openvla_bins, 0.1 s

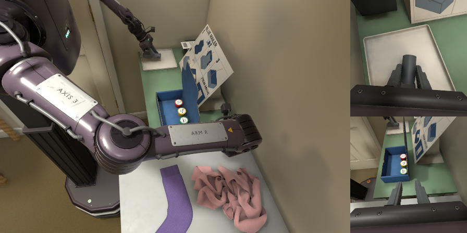R 125 29 758, -19 -21 96, 98 -13 16, 28. L -127 -404 1314, 52 58 62, -15 78 -61, 30. Base. Camera 855, 5 -60 -80

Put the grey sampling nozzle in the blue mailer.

128 128 128 128 128 128 65 132 136 113 128 135 137 42 128 128 128
